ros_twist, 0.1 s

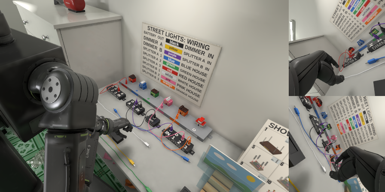R 274 -211 116, 22 -42 -88, 96 -6 26, 14, tips 13 21 104, 12 58 105, 5 37 62, -8 34 55, -18 33 50. L 357 85 77, 63 21 -75, -72 -19 -66, 15, tips 13 -20 104, 13 -58 105, 6 -36 63, -9 -34 55, -18 -33 50. Base. Camera -92 -499 701, 68 39 -62, 53 -85 5

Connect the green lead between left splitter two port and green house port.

right_twist: {linear: {x: -0.138, y: -0.180, z: -0.078}, angular: {x: -0.36, y: 0.38, z: -0.38}}
right_gripper: {position: 0.014}
right_thumb: {thumb_x: 0.000, thumb_y: 0.000, thumb_z: 0.000}
right_index: {index_x: 0.000, index_y: 0.000, index_z: 0.000}
right_middle: {middle_x: 0.000, middle_y: 0.000, middle_z: 0.000}
right_ring: {ring_x: 0.000, ring_y: 0.000, ring_z: 0.000}
right_little: {little_x: 0.000, little_y: 0.000, little_z: 0.000}
left_twist: {linear: {x: -0.115, y: -0.006, z: -0.048}, angular: {x: 0.58, y: 0.41, z: 0.03}}
left_gripper: {position: 0.015}
left_thumb: {thumb_x: 0.000, thumb_y: 0.000, thumb_z: 0.000}
left_index: {index_x: 0.000, index_y: 0.000, index_z: 0.000}
left_middle: {middle_x: 0.000, middle_y: 0.000, middle_z: 0.000}
left_ring: {ring_x: 0.000, ring_y: 0.000, ring_z: 0.000}
left_little: {little_x: 0.000, little_y: 0.000, little_z: 0.000}
cmd_vel: {linear: {x: 0.000, y: 0.000}, angular: {z: 0.00}}
